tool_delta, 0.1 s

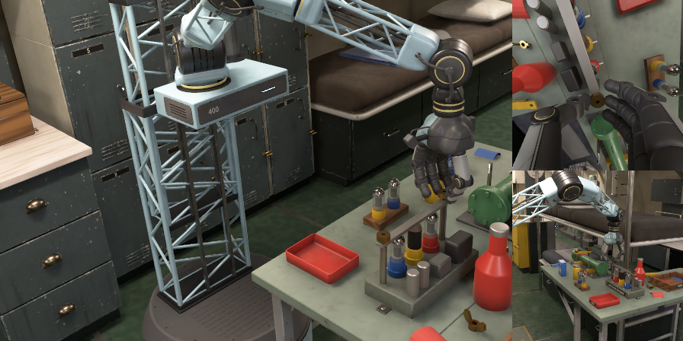R 341 658 1143, 0 100 0, -36 0 93, 21, tips 0 -23 175, 30 20 177, 0 22 178, -30 20 177. Camera 826, -4 45 89, 100 9 0

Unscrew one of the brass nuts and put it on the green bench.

R500501496500500453485t500504499i500500500m500497498r500500500
